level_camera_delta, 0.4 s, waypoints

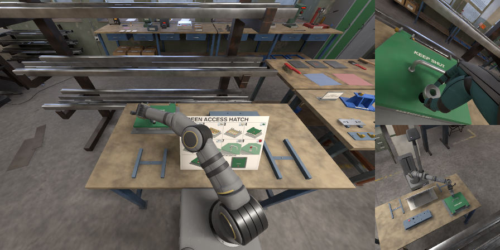R -218 586 563, -17 98 9, 33 -2 94, 17, tips 12 19 105, 12 59 105, 5 37 53. Base. Head 0 49. Camera 677, 0 75 66, 100 0 0

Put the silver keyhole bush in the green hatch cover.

R496512502500500500485t501516496i503484496m500500500 B500500500 E499500
